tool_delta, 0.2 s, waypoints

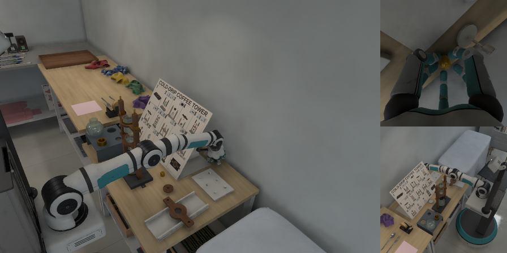R 217 990 1206, 15 89 42, 79 -37 49, 38, tips 0 -21 146, 27 -9 146, 18 25 147, -17 23 147, -21 -7 147. Base. Camera 1012, 3 54 84, 100 -6 0

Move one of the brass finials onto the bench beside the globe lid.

R499499502500500500499t500497502i496501501m499498500r502497501l499500499 B500500500
